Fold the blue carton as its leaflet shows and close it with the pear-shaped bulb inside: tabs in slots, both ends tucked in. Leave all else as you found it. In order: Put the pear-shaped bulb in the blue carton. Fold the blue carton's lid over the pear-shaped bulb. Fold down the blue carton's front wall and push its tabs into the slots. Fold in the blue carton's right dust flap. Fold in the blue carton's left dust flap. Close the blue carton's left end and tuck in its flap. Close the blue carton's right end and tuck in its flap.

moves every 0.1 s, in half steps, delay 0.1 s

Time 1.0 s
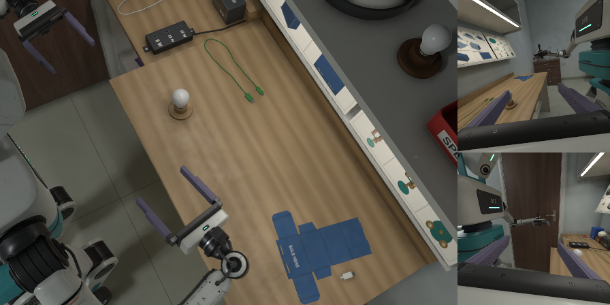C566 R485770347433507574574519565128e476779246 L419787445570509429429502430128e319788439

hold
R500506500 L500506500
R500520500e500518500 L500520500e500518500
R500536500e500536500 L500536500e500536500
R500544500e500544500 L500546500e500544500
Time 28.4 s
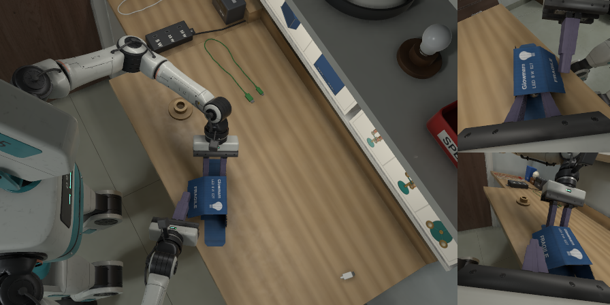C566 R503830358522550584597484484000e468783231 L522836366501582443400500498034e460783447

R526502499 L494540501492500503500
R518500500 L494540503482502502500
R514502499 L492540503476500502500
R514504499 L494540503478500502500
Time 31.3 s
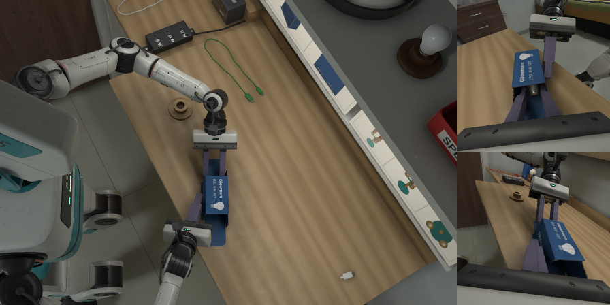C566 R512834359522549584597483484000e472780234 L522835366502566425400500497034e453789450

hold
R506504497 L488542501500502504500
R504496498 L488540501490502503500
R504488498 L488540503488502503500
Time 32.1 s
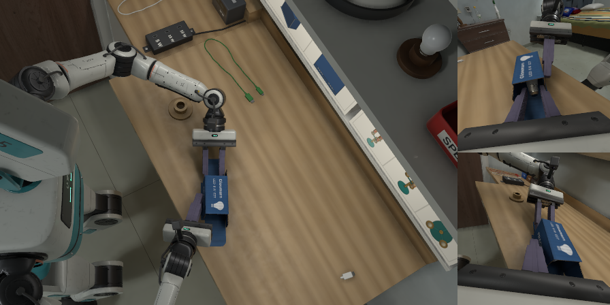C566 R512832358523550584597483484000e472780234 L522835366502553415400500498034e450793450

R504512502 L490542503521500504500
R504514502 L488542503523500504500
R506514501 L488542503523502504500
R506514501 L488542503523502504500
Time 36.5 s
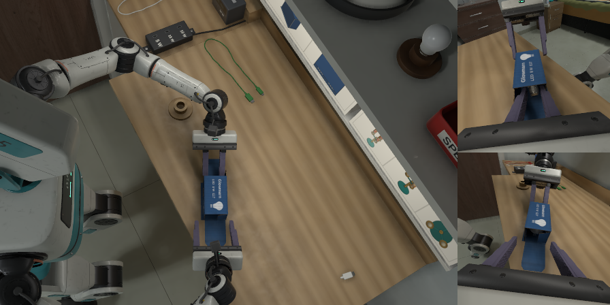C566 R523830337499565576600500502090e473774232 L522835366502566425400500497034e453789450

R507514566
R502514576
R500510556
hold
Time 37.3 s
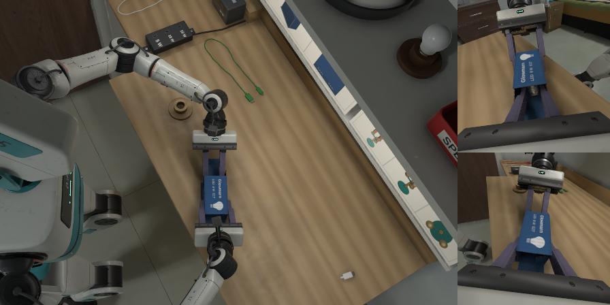C566 R523833353498565576600500502068e480776243 L522835366502566425400500497034e453789450

hold
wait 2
L494518503494502503500
L499498508482502502503
L498484536494502501503
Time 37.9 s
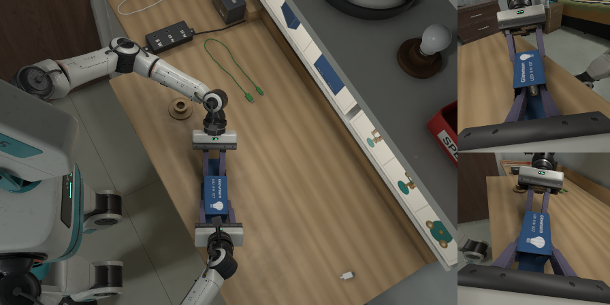C566 R523833353498565576600500502068e480776243 L522835366502564423400500498034e453790450

L496474561510500501516
L492480555510500501500
L488492537504502502529
L487494528
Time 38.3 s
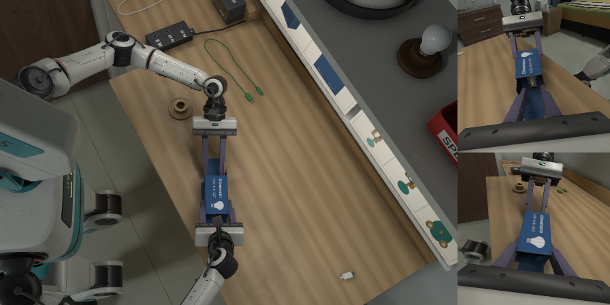C566 R524833353498565576600500502068e480776243 L521831376502564423400500498037e449787455

L490496523500500500533
L500498516
L509498509
L517500504
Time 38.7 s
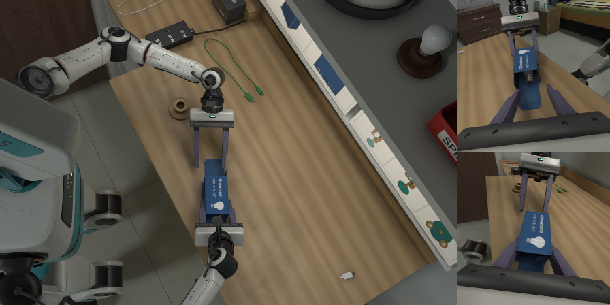C566 R524833353498565576600500502068e480776243 L520830382501564423400500498070e448786457

L520502498502500500503
L518502478
L508500463500500500500
L485500471
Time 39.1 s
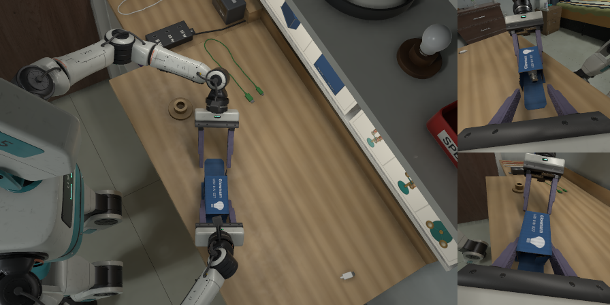C566 R524833353499565576600500502068e480776243 L523830380501564423400500498073e451786455

L466502483
L464502482
R502502500 L469502473
L481502468
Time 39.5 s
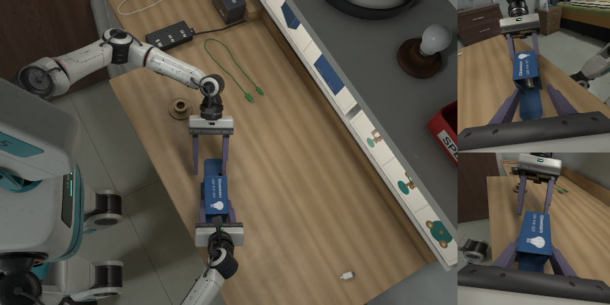C566 R524833353498565576600500503068e480776243 L517830374502564423400500497073e447787457

L493502469
L507500475
L518498482
L515500490
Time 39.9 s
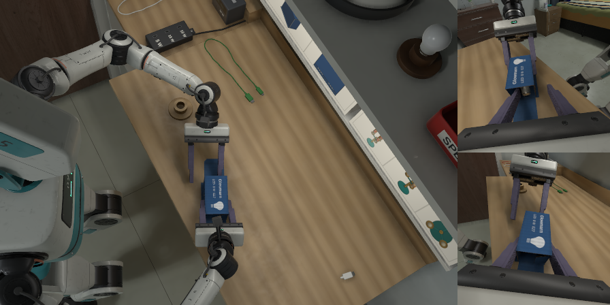C566 R524833353498565576600500502068e480776243 L516830368502564423400500498072e448787455

L506498503
L498492540
L496484575500498502496
L497486567499492510500
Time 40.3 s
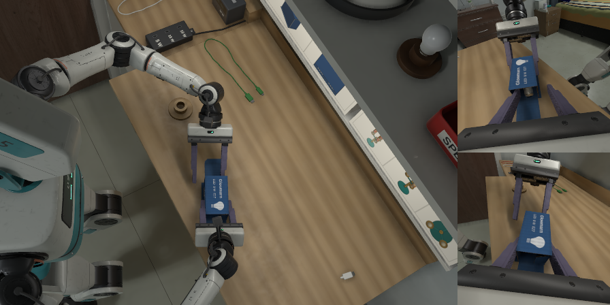C566 R524833353499565576600500502068e480776243 L518829371501564423400500498073e449787455

L500492542500484518491
L502496524501480524500
L504498518499478528494
L506500515499478528500
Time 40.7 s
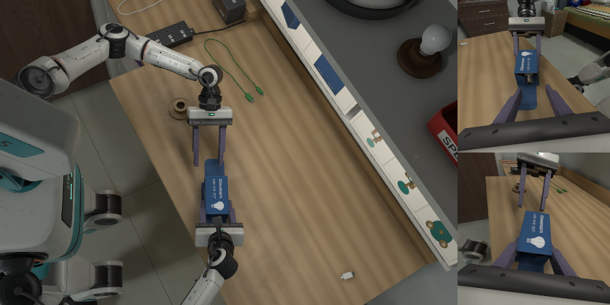C566 R524833353499565576600500502068e480776243 L517827382502564423402487487064e446784459

L506500515499478526495
L504500516499476526500
L503500514499476528495
L503500514499478528500
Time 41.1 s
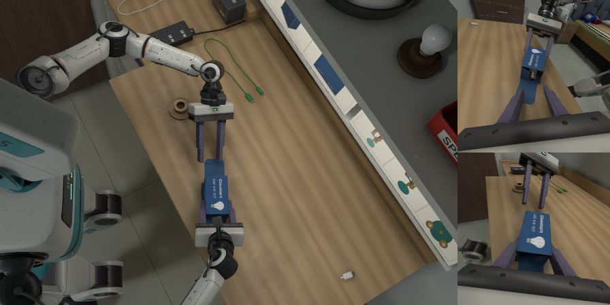C566 R524833353499565576600500502068e480776243 L519827386502564423412464468047e446783460

L503500514501478528495
L506500515501476526500
L506500515499476526495
L504500516499478528500
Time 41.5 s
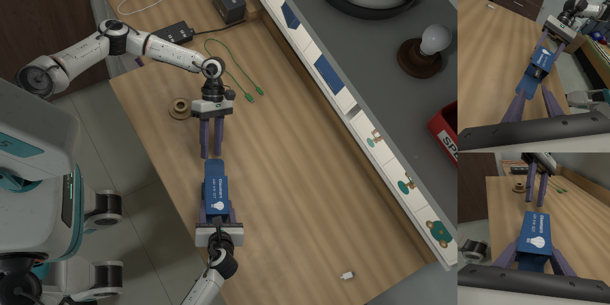C566 R524833353499565576600500502068e480776243 L520827389502564423429447454037e446781460

L503500514499478528495
L503500514499478526500
L504498516501476526495
L506498515501476528500
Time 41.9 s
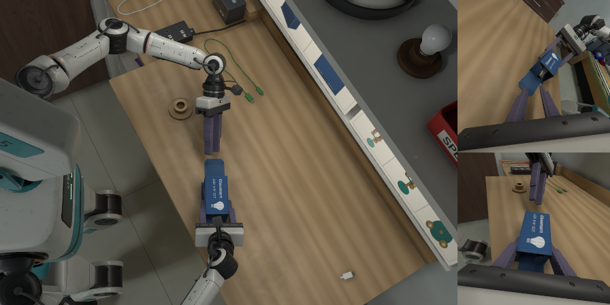C566 R524833353499565576600500502068e480776243 L520826392502564423451433444027e446780461

L505500514499478528495
L503500514499478526500
L504500516499476526495
L506500515499476528500
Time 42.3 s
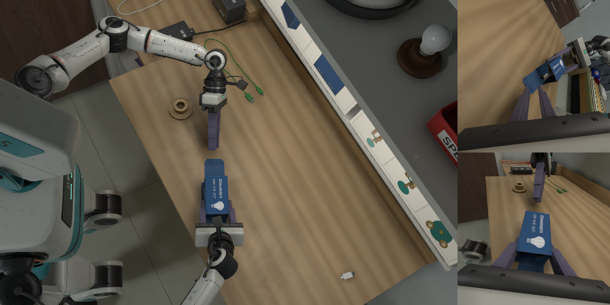C566 R524833353499565576600500502068e480776243 L521826396502564423477425437017e446779461

L505504512501478526500
L502526504500484520500
L502546498499490512500
L502536496
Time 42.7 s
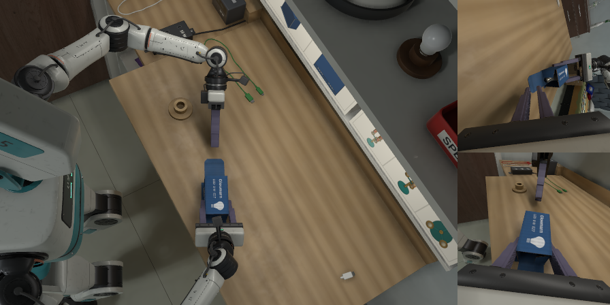C566 R524833353499565576600500502068e480776243 L522830397502564423500423436018e447780460

L500512498500498500497
L500502500500500500500
hold
hold
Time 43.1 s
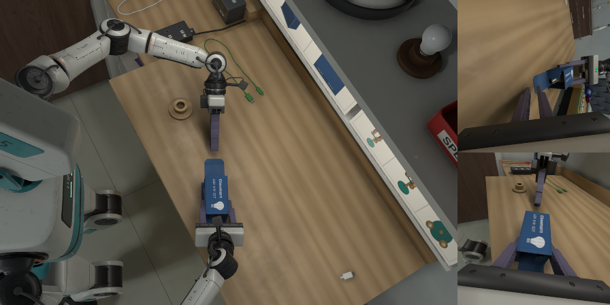C566 R524833353499565576600500502068e480776243 L522833397502564423502423436018e447781460

hold
hold
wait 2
R500484500
R500464500
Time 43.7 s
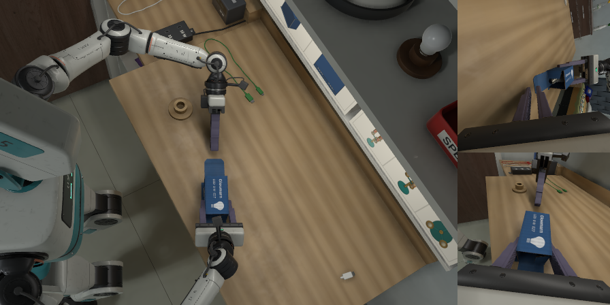C566 R524833353498565576600500502068e480776243 L522833397502564423501423436015e447781460

R502452500
R500458500e506472495
R500474502
L500500496
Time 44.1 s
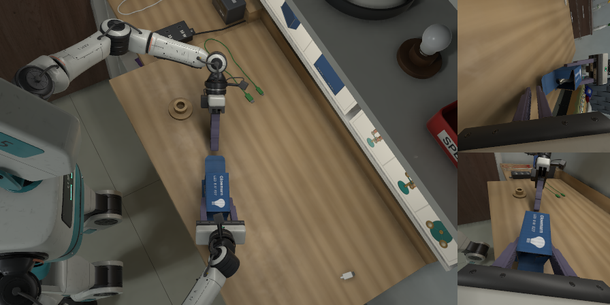C566 R524824353499565576600500502068e481771242 L522833397502564423501423436015e447781460

L502500478502500500500
R500502500 L502498460
R500520500 L502488462504498502500
R500538500498500500500 L501476472508498501500e510480503
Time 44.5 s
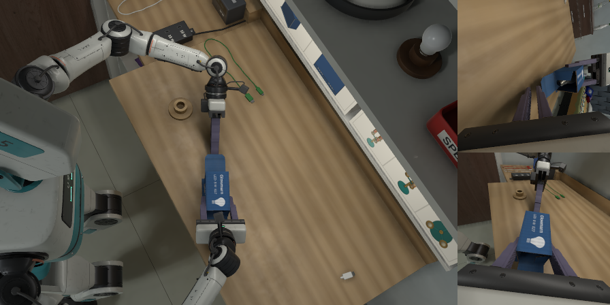C566 R524824353498565576600500502068e481771242 L522833391502565424502424435015e448781459

R498546502498500500500 L501468472512500501500
R500544500 L501466468512500501500
R500528498498500500500 L502468464512500501500
L502470464514500501500
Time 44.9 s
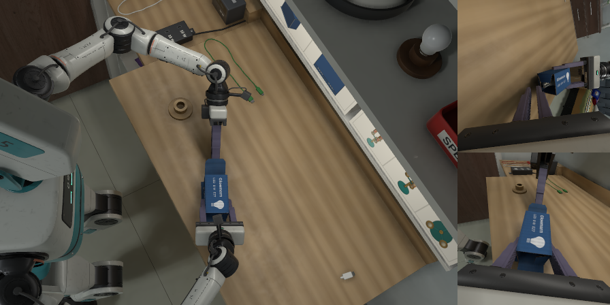C566 R524833353498565576600500502068e480775243 L523827385502570429503429430015e451776459

R500508498496502500500 L502474464512500499500
L502480466508500499500
L501488472
R500506498 L501494474
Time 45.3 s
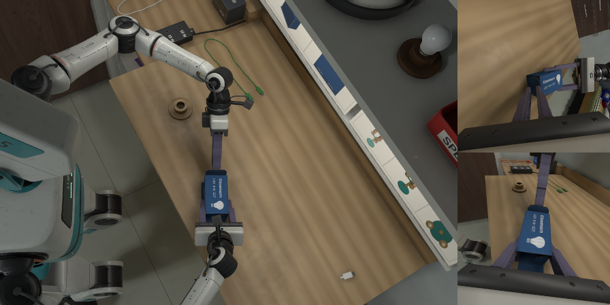C566 R524833353499565576600499502068e480775243 L523821377502577436502436423015e455772456

L500502478
L500504484
L501504490
L499504494
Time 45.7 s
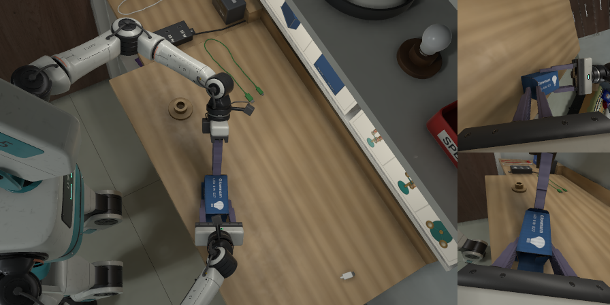C566 R524833353499565576600499502068e480775243 L523820373503577436502436423014e457772455

L500506502
R500506500496500502500 L499508508
L499510512
R500506498 L499514514
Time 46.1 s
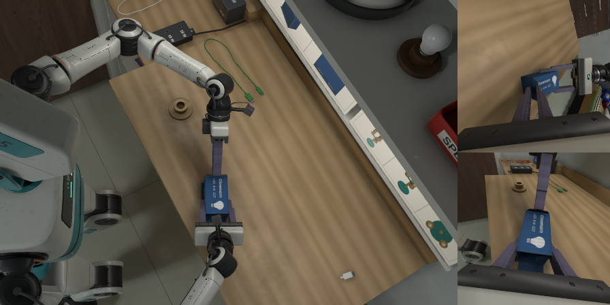C566 R524833353499566575600499502068e480775243 L523820373503576435502435424015e457773455

L499516514
L499514512
L499510506486502501500
L500508500470502499500
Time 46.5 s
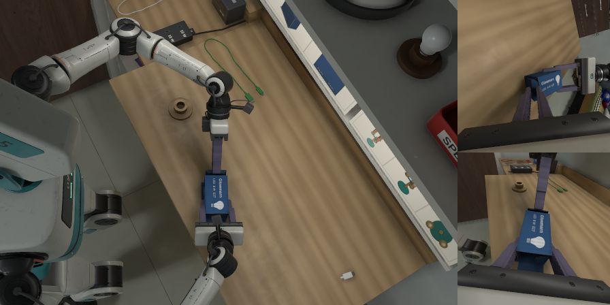C566 R524833353499566575600499502068e480775243 L523822376502576435502435424015e456773456

L500510500464500498500
L500508498464498500500
L501506492464500500500
L501506488466500498500
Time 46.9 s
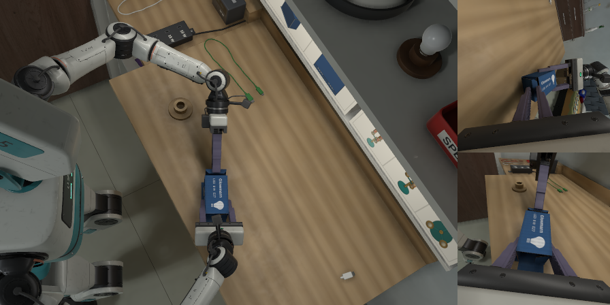C566 R524833353499566575600499502068e480775243 L523823375502555416502416445015e450784456

L501504488478500498500
L501504488492500501500
L501504490
L499504494
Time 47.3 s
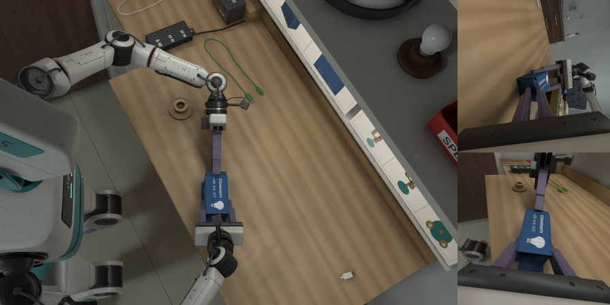C566 R524833353499566575600499502068e480775243 L523823373502542409501409458015e450787455

L500498498
L500494500
L500486500
L500480498
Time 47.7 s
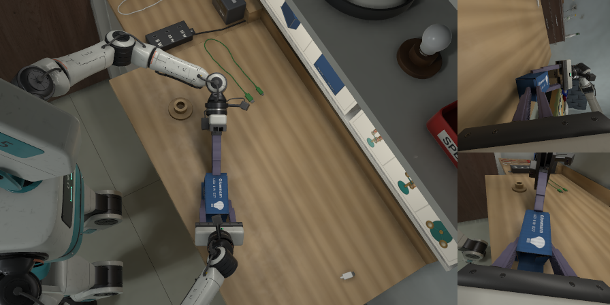C566 R524833353499566575600500502068e480775243 L523823372502543410502410457015e450787455

L501480494
L503484492
L503488488
L501496486
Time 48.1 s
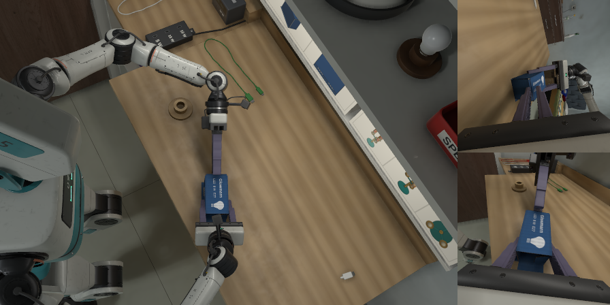C566 R524833353499566575600500502068e481775243 L523819371502543410501410457015e450785455

L501498486
L501500488
hold
L499500494
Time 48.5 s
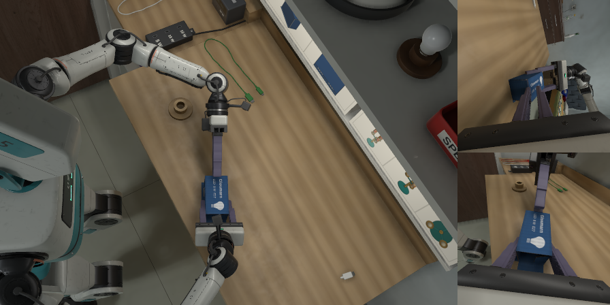C566 R524833353499566575600499502068e480775243 L523818369503543410502410457015e451785455

L500496516
L498494536
L499498532
hold
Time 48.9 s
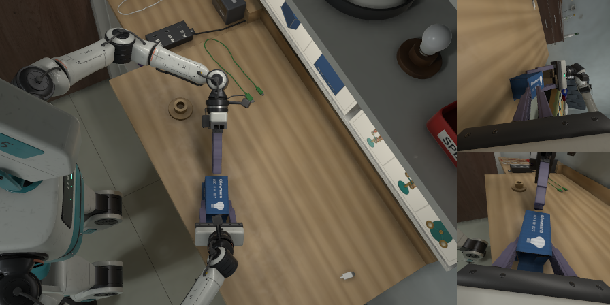C566 R524833353499566575600499502068e480775243 L523818373502543410501410457015e450785456

hold
R498506500498500502523 L500502502503508486511
R498504500 L498502504507516473521
L498502504509518469500
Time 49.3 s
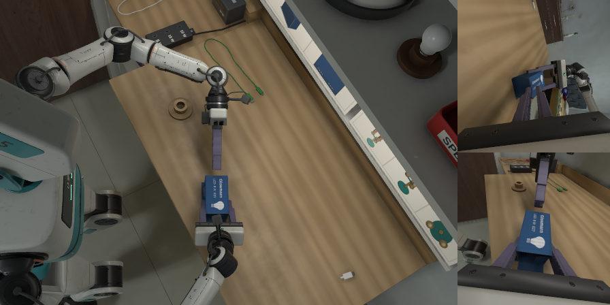C566 R524833353499566575600499501068e480775243 L523818375502544410493410456015e450784456

L500502502507518469531
R500500500 L500502502507520469500
R502494496500502502500 L500502504509520469523
R503478474501510512500 L501502506509518469500
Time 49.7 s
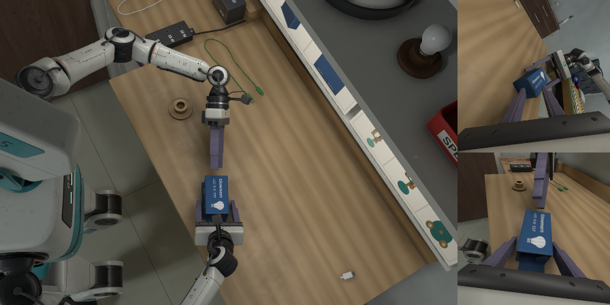C566 R524833353499566575600500502091e481775244 L523818375500548412469417454046e451784456

R503462447500518522500 L500500504507518469510
R501456438501522526500 L500500504507518469500
R504458441501522528493 L500502502509518469509
R503468447501522528500 L500504504509518469500
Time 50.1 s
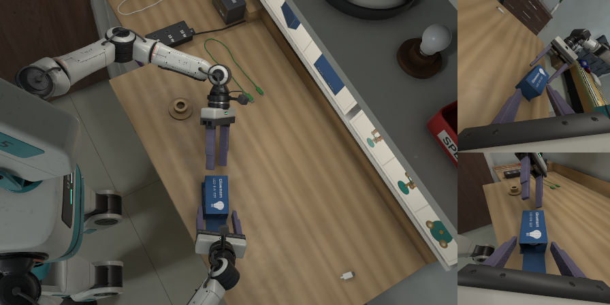C566 R524825342499566575598517487091e476770234 L523818376501554416440432456074e451783456

R501478456501522528485 L500502502507520469506
R502490466501522526500 L500504500507520469500
R501500474499522526477 L500504498507520471504
R500506478499522528500 L500506498505520471500
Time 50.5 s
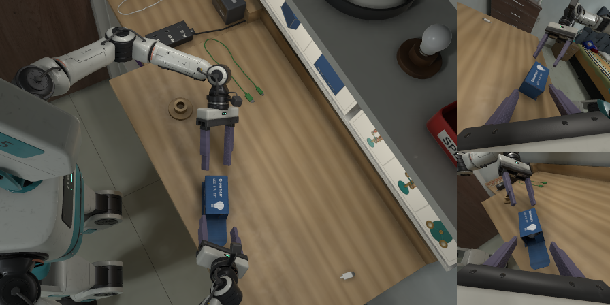C566 R525821334498565576590534473077e473768230 L523819377502558418422450463081e451783456

R502508480499522528492 L502506496505522471503
R500510480499522526500 L499508494505522471500
R500508478499522526491 L501508492505522471500
R502506478499522526500 L499508490505522471500
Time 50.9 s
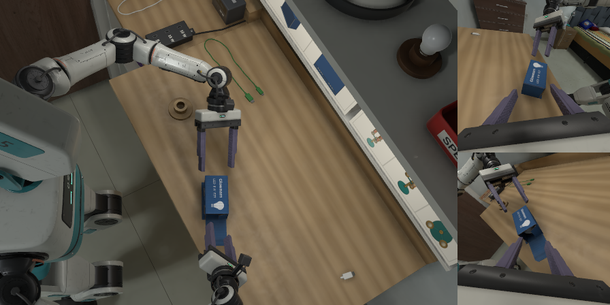C566 R525823328498565576572554457051e471767227 L523821376502561421406473477088e452784455

R502506478499522526492e495488492 L501508492505522471500
R500506478499522526500 L501510492505522471500
R502506480499522526492 L501508492505520473503
R500508478499522528500 L499506494502512484500
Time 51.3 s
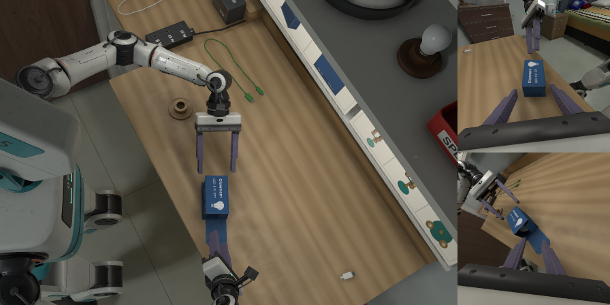C566 R525824324498565576554565447043e470765226 L523822374502563423401493491088e452785454

R500506478499522528492
R502506480499524526500
R502506480499524526491
R500508478499522526500
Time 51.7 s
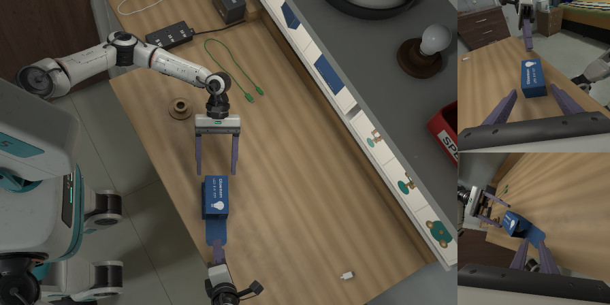C566 R525825319497565576528574439027e468765224 L523823373503564423400500497091e452785453

R502512480499520524497
R501532490500516520500
R498550500499510514500
R498536504
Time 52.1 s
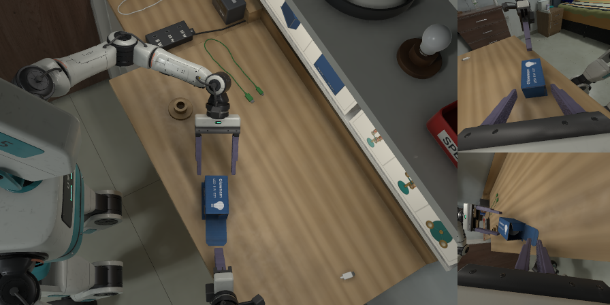C566 R525831315497564577503577436015e468767224 L523823373503564423400500497091e452785453

R500512502
hold
hold
hold
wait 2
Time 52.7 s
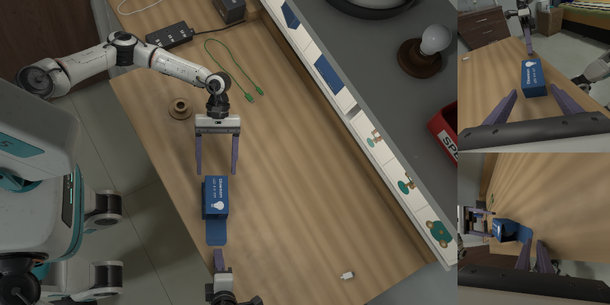C566 R525834316497564576502576436015e468768225 L523823373503564423400500497091e452785453

R498498500
hold
R500498498
hold
hold
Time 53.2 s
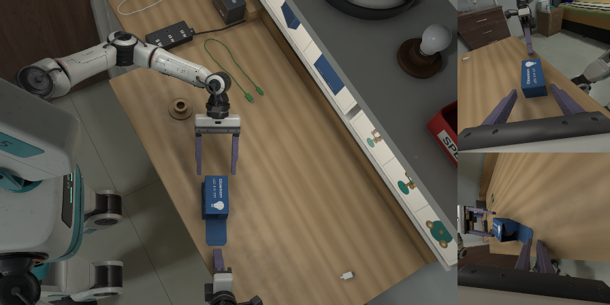C566 R525834316497564576502576436015e468767224 L523823373503564423400500497091e452785453

L501518476502500500497
L501536450502502500496
L501542438
L502538443
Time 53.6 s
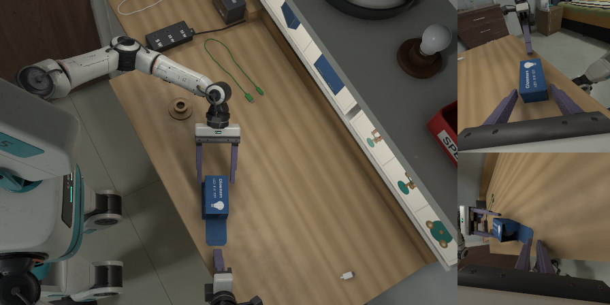C566 R525834315497564576502576436015e468767224 L523828366502565424400500498087e454787451

L500522466
L501508490
hold
L500500502500500500475
hold
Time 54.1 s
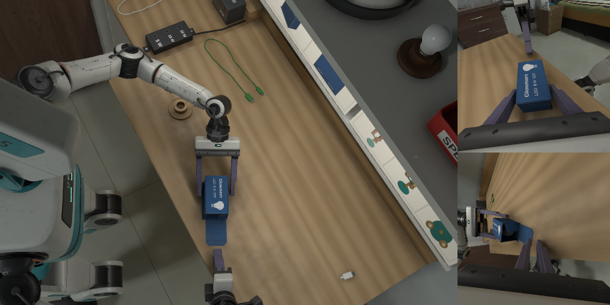C566 R525834316497564576502576436015e468767224 L523832360502565424400500498087e456790446

hold
hold
hold
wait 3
L500482500
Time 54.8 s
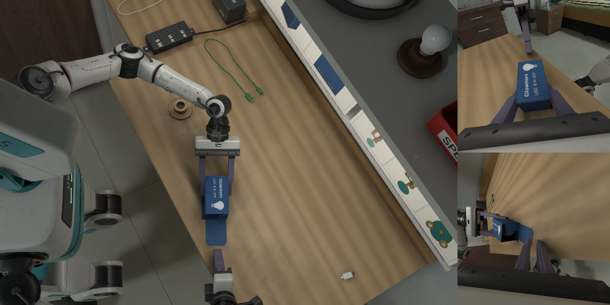C566 R525834316497564576502576436015e468767224 L524832360502565424400500498068e456790446

L500462500
L500454500
L498458498
L498476500
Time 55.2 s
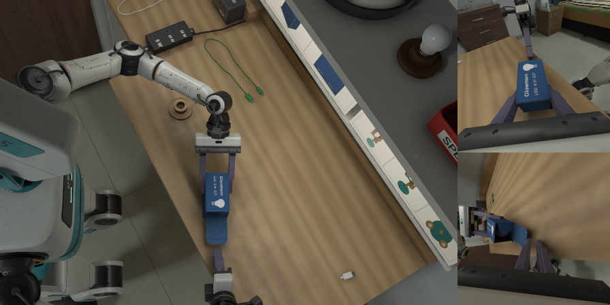C566 R525834316497564576502576436015e468767224 L524824360502565424400500497068e457787448

R498500504 L500492500
R497498526500502500500
R497494547 L500504500
R497484545496502498500 L500520500
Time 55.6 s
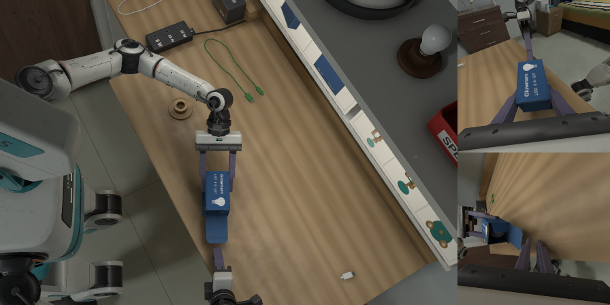C566 R525833319497564576501576436015e469767226 L523822360502565424400500498068e457787448

R499476530492502499500 L500538500502500500500
R499468528490500499500 L500546498
R499466532488500499500 L500544498502500500500
R500468534486500499500 L500528500
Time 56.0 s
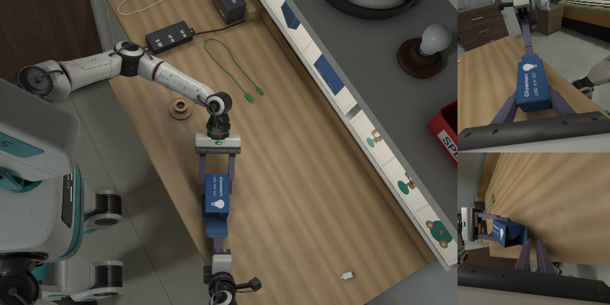C566 R524828326498568573501573432015e472763228 L523829360502565424400500498068e456789447

R498470538488500499500e527462529 L500510500502500500500
R498474536490500499500e525464530
R500480534492500501500
R499488530494500501500
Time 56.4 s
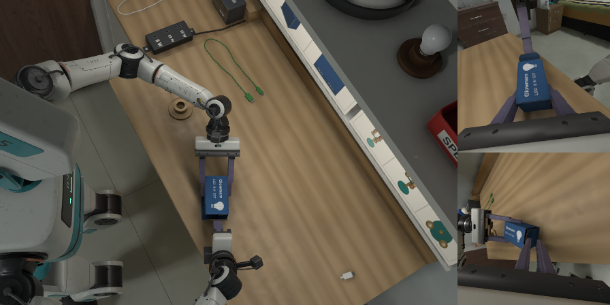C566 R524822334499575566502566425015e477755234 L523832359502565424400500498068e456790446

R499496524
R500500520
R500502518
R499502514
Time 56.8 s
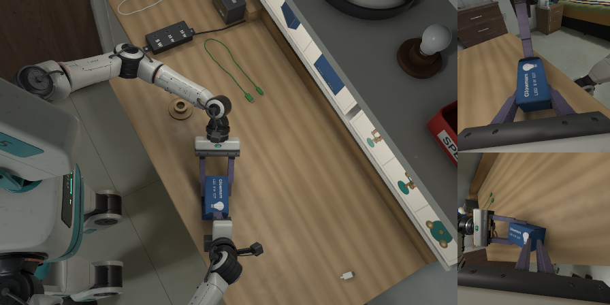C566 R524820339499577564501564423014e480753238 L524832359502565424400500498068e456790446

R499502508
R500504500
R499506494
R499510490
